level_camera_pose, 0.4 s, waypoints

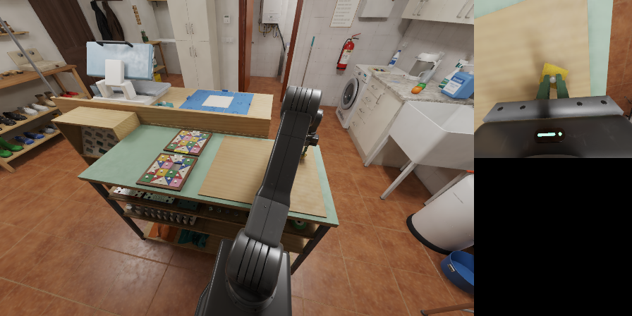R 368 613 727, 0 100 0, 93 0 -36, 12. Base. Head 11 42. Camera 666, 0 67 74, 100 0 0
R592653432500600500593500464012 B500500500 E500500

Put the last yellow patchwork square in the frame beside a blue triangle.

R571646430500600500595500469000
